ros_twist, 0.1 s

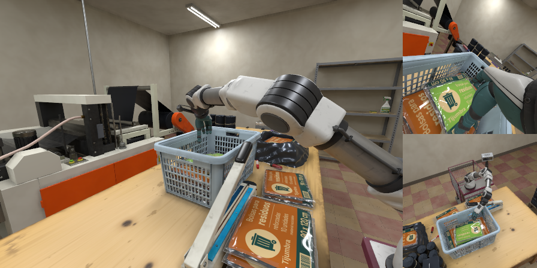R 997 -307 304, 4 -13 -99, 29 -95 14, 96, tips 15 -12 123, 21 106 124, 4 107 125, -13 107 122. Camera 563 427 514, 50 -84 -23, -86 -51 -1

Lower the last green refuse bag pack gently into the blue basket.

twist: {linear: {x: -0.018, y: -0.007, z: 0.221}, angular: {x: -0.34, y: -0.05, z: 0.00}}
gripper: {position: 0.096}
thumb: {thumb_x: 0.000, thumb_y: 0.000, thumb_z: 0.000}
index: {index_x: 0.000, index_y: 0.000, index_z: 0.000}
middle: {middle_x: 0.000, middle_y: 0.000, middle_z: 0.000}
ring: {ring_x: 0.000, ring_y: 0.000, ring_z: 0.000}
